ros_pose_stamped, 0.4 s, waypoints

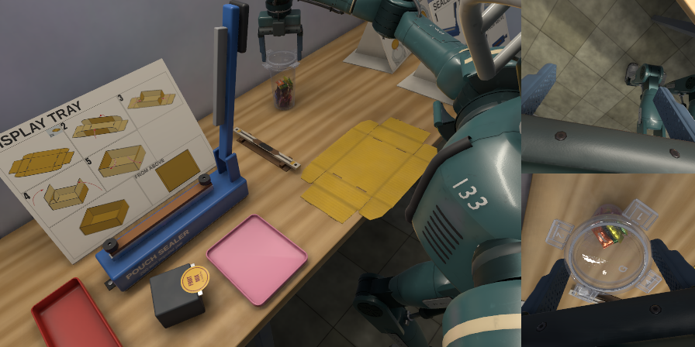R 513 -524 167, 0 0 -100, -98 -20 0, 91. L 348 423 169, 0 0 -100, 0 -100 0, 110. Base. Camera 244 371 630, 28 -65 -71, -95 -30 -9
right_pose: {position: {x: 0.5127, y: -0.5240, z: 0.1672}, orientation: {x: -0.776, y: 0.631, z: -0.001, w: 0.001}}
right_gripper: {position: 0.0912}
left_pose: {position: {x: 0.3484, y: 0.4229, z: 0.1688}, orientation: {x: 1.000, y: 0.000, z: 0.000, w: 0.000}}
left_gripper: {position: 0.1100}
base: {forward: 0.0000, left: 0.0000, turn_left: 0.000}

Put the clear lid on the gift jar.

right_pose: {position: {x: 0.5123, y: -0.5236, z: 0.1499}, orientation: {x: -0.776, y: 0.631, z: 0.000, w: 0.001}}
right_gripper: {position: 0.0779}
